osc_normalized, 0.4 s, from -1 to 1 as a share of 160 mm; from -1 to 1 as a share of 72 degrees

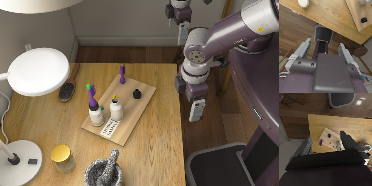R 288 -301 1081, -1 0 -100, 0 100 0, 94. L 354 8 1089, 0 0 -100, 0 -100 0, 94. Base. Camera 591 442 1765, -13 -59 -80, -97 23 -2

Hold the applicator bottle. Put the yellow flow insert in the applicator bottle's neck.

[-0.013, 0.001, 0.004, 0.000, 0.000, 0.000, -1.00, -0.013, 0.001, 0.005, 0.000, 0.000, 0.000, -1.00, 0.219, 0.000, -0.001]
